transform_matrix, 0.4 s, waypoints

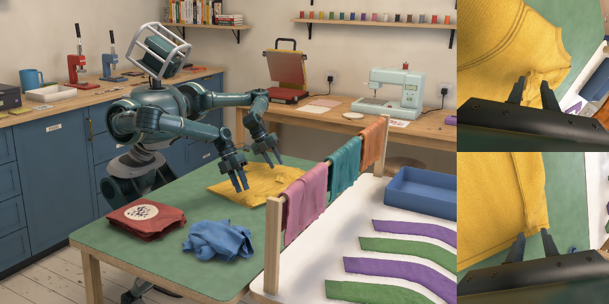R 538 -130 835, 51 -10 -86, 84 -17 52, 32. L 525 165 836, 51 14 -85, 81 25 53, 32. Base. Camera 1361 -1491 1534, -51 79 -33, 84 55 0
right matrix: 0.195 0.839 0.508 0.538 0.981 -0.170 -0.095 -0.130 0.007 0.517 -0.856 0.835; gripper: 0.032
left matrix: -0.288 0.808 0.513 0.525 0.957 0.254 0.137 0.165 -0.020 0.531 -0.847 0.836; gripper: 0.032
base: 0.000 0.000 0.000

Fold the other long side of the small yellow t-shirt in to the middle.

right matrix: 0.197 0.967 0.165 0.435 0.980 -0.195 -0.028 -0.109 0.005 0.167 -0.986 0.874
left matrix: -0.328 0.927 0.180 0.420 0.944 0.328 0.030 0.181 -0.032 0.180 -0.983 0.877
